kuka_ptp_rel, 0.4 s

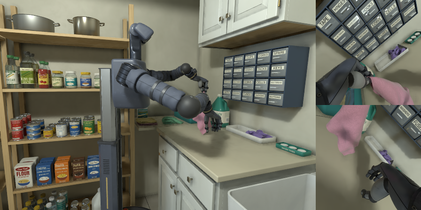R joints 65 28 -82 106 45 -62 40, 508 15 992, 0 0 -100, 75 66 0, 39, tips 15 20 124, 21 74 125, 4 74 125, -13 75 122, -28 77 109. L joints 95 59 -82 133 51 -97 86, 497 240 1203, 20 7 -98, -93 -31 -21, 0, tips 14 -42 125, 22 -51 126, 4 -50 125, -13 -47 122, -27 -49 109. Torso joints 807. Base. Camera 288 -1078 1286, -9 99 -13, 100 10 1

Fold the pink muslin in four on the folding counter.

R: GRIP(39.2)
L: GRIP(0.5)
